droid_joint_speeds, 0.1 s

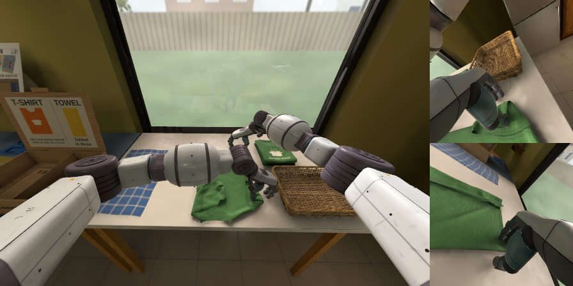R joints 102 25 -74 46 103 -60 -59, 968 -149 25, 5 -1 -100, 36 93 1, 45, tips 21 25 153, 30 91 154, 6 91 154. L joints 100 20 -88 101 66 -53 9, 622 -207 22, 0 1 -100, -27 96 1, 48, tips 21 -24 153, 30 -92 154, 6 -92 154. Torso joints 413. Base. Head 0 35. Camera 231 0 582, 82 0 -57, 0 -100 0

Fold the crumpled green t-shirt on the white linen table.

[0.00, 0.01, 0.00, 0.02, 0.00, 0.00, 0.01, 0.62, 0.000, 0.000, 0.000, 0.000, 0.000, 0.000, 0.000, 0.000, 0.000, 0.00, 0.00, 0.00, 0.01, -0.01, 0.00, 0.01, 0.60, 0.000, 0.000, 0.000, 0.000, 0.000, 0.000, 0.000, 0.000, 0.000, -0.001, 0.000, 0.000, 0.00, 0.00, 0.00]
